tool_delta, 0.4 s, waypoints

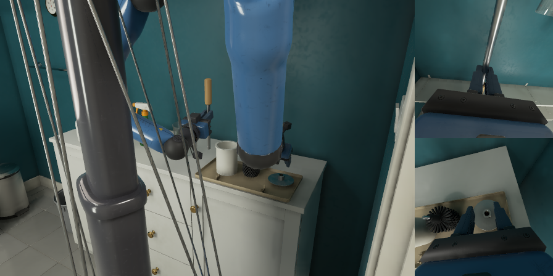R 272 509 1038, 34 73 59, 86 1 -51, 44. L -4 317 1026, 42 -17 89, -90 0 43, 12. Base. Camera 604, -1 37 93, 100 2 0

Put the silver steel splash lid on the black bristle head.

R466501550 L500500500500500500488 B500500500
